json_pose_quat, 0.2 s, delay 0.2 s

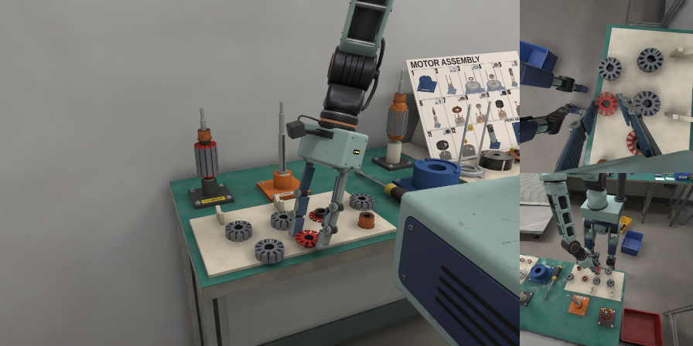R 406 110 26, -16 30 -94, 87 49 0, 48. Base. Camera -102 312 362, 90 -21 -38, -24 -97 -4
{"arm": {"position": [0.406, 0.110, 0.026], "rotation": [0.149, -0.497, -0.850, -0.090], "gripper": 0.048}, "base": [0.000, 0.000, 0.000]}

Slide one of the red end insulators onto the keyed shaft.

{"arm": {"position": [0.407, 0.110, 0.044], "gripper": 0.038}}
